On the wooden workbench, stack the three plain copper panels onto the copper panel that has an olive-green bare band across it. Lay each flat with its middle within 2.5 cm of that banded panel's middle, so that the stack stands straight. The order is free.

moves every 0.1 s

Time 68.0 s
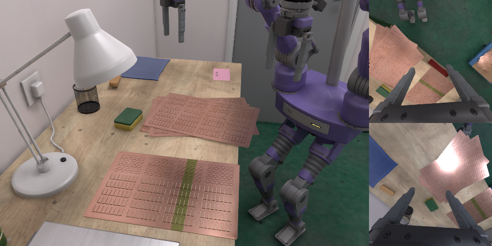C533 R491579507500600500557500418080e573554549 L563577431500600500557500418080e645540485

hold
R500503500e500503500 L500503500
R500509500e499510500 L500509500e500509500
R500516500e497521499 L500516500e499517500
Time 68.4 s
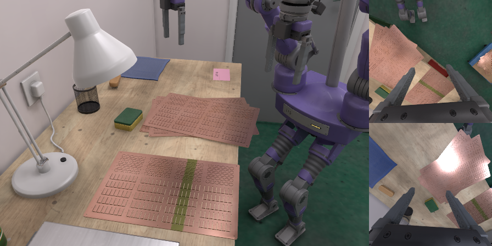C533 R491582507500600500557500418080e573556549 L563580430500600500557500418080e645541485

R501522500e499522500 L500522500e500521500
R500527500e504519502 L500526500e501521501
R500524500e501521501 L500524500e500521500
R500521500e498523499 L500521500e499521500
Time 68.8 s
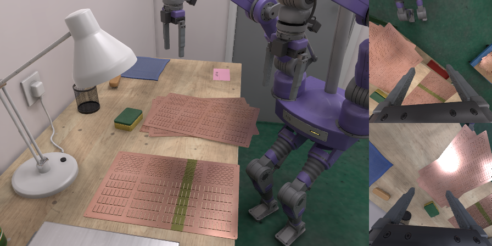C533 R491593507500600500557500418080e574565549 L563591430500600500557500418080e645551485

R500520500e497524499 L500520500e499521499
R500521500e497523499 L500521500e499521499
R500521500e497524499 L500521500e499521499
R500518500e494527497 L500518500e498522499
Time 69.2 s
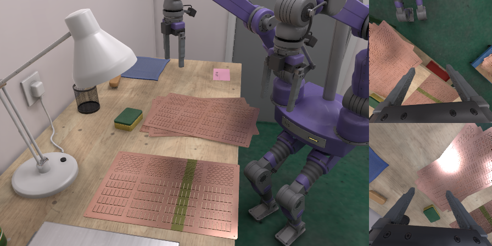C533 R491602507500600500557500418080e573575549 L563600430500600500557500418080e645560485

R500512500e487533494 L500512500e497521498
Le498512498
hold
hold
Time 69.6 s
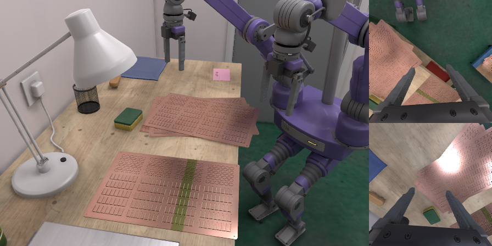C533 R491604507500600500557500418080e569584547 L563602430500600500557500418080e644566484

hold
hold
L500504504502499502460
L501507509504498505460
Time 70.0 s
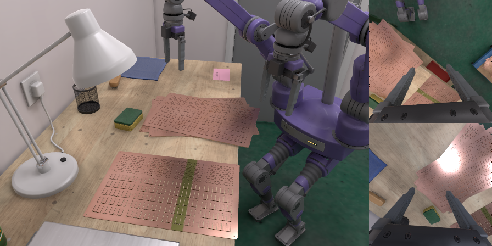C533 R491604507500600500557500418080e569584547 L563603432498600502558503419080e645565485

L503511516506496509460
L504514521508495513460
L503516523509494514467
L503517524510494515500
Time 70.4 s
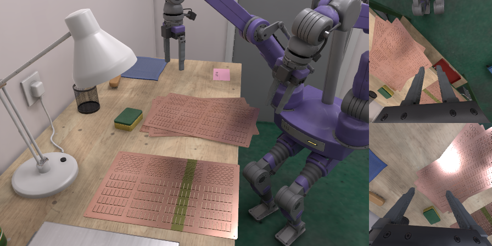C533 R491604507500600500557500418080e569584547 L565610441479597513562524425026e658560493

L503517524511494515500
L504516524511494515500
L504515524511493515500
L504515524510493515500
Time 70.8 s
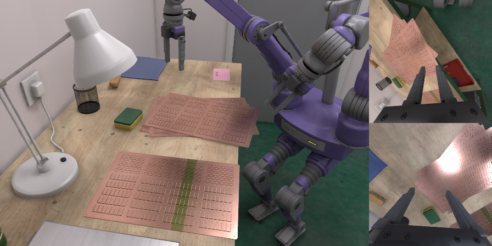C533 R491604507500600500557500418080e569584547 L566617451455586525560549437026e670558504

L504515524510494514500
L504515523510494514500
L504515523511494515500
L504515523511494515500
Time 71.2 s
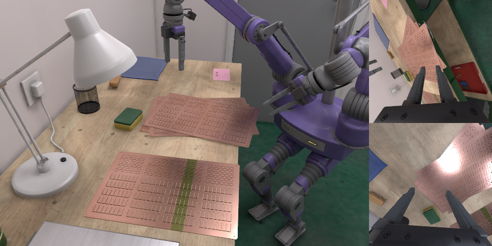C533 R491604507500600500557500418080e569584547 L568623462435569532552571452026e679558514

L504514523510494515500
L505514522510494515500
L505514522510494515500
L505514522510494514500
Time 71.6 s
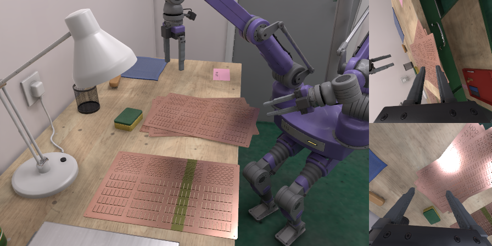C533 R491604507500600500557500418080e569584547 L570629472418547533537587469026e685560521

L505514522510494514500
L505514522510494515500
L505514521510494515500
L506514521510494514500
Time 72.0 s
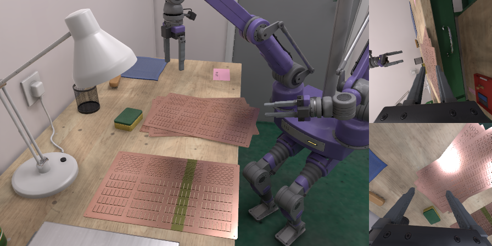C533 R491604507500600500557500418080e569584547 L572635480408525531521596483026e686560520

L506513520510494514500
L506512519509495513500
L504510514507497509500
L503506509505498506500
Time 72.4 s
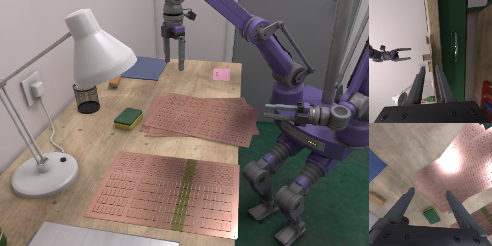C533 R491604507500600500557500418080e570584547 L574640488403502525502600499026e672558505

L502503505
hold
L501501501
L501501501500500500500
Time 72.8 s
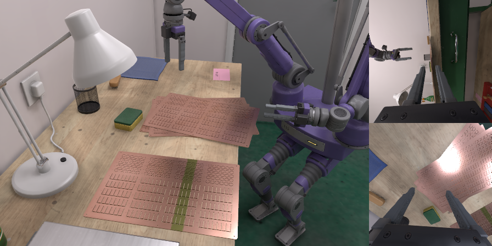C533 R491604507500600500557500418080e570584547 L575641489403501525500600500026e668558501

L500500500
L499500500
L494500502
L488500503
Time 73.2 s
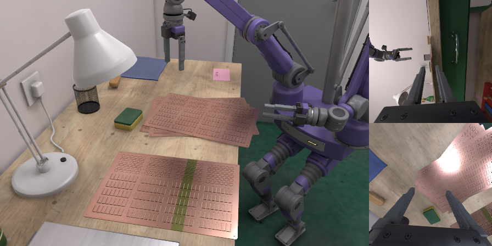C533 R491604507500600500557500418080e569584547 L574641489403500525500600500026e667558500

L483500504
L479500505
L480500505
L485500504
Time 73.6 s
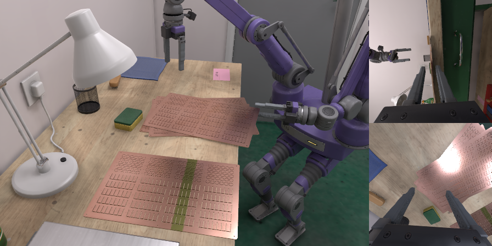C533 R491604507500600500557500418080e570584547 L565641492403500525500600500026e665558497

L492500502
L497500501
hold
L500500500500500500474
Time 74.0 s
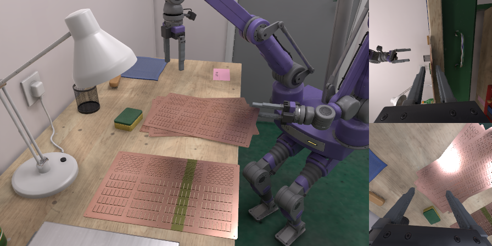C533 R491604507500600500557500418080e569584547 L563641492403500525500600500026e664559497

hold
hold
hold
hold
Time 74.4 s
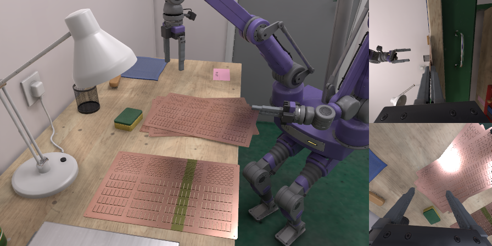C533 R491604507500600500557500418080e569584547 L563641492403500525500600500002e664559497

hold
hold
L501496500
L501491500500500501500
L500485500
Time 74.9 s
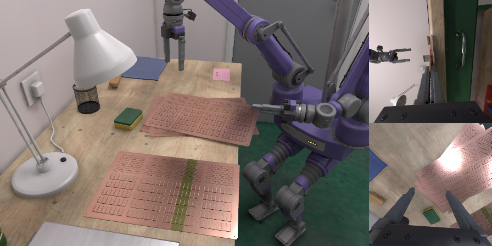C533 R491604507500600500557500418080e569584547 L564638492403502525502600500002e668558499

L500481500499500503500
L501482500499500505500
L500486500
L499491500
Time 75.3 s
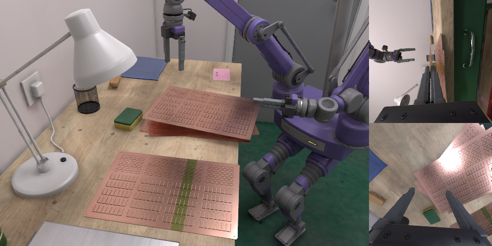C533 R491604507500600500557500418080e569584547 L563632492403500525500600500002e679558505

hold
hold
L500499500499500503500
L500499500499500504500
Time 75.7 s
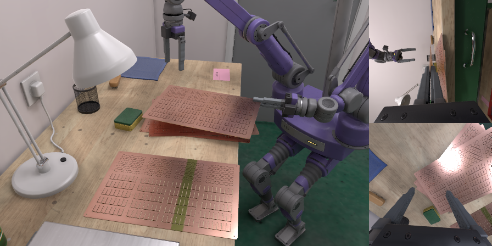C533 R491604507500600500557500418080e569584547 L563632492403499525499600499002e680558505

hold
hold
hold
L501498500499500503500
L499498496
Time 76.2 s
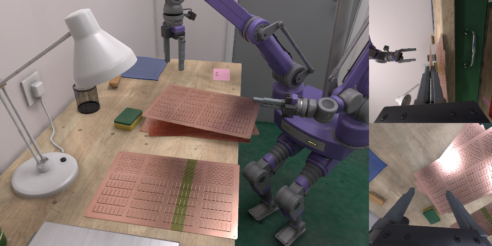C533 R491604507500600500557500418080e569584547 L564632492403498525498600499002e678558504

L497499489500499503500
L494499479
L491499468499498502500
L488500458499496502500
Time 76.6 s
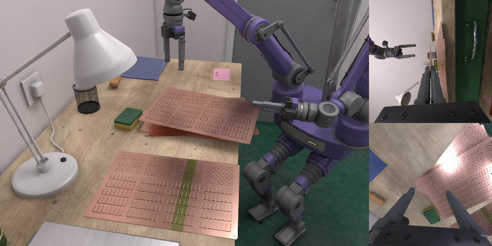C533 R491604507500600500557500418080e570584547 L561632483403498524498600499002e671558502

L487500453500495503500
L486500451500496503500
L486500451499497502500
L486500451499497502500
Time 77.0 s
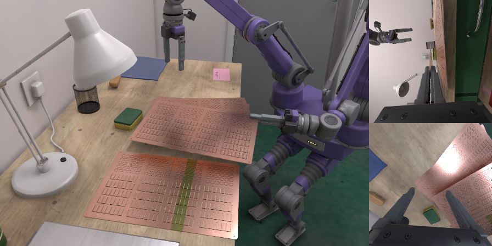C533 R491604507500600500557500418080e570584547 L555633462402498519497600499002e660559494

L486500451499496502500
L486500450499496502500
L486500451500496502500
L486500451500497503500
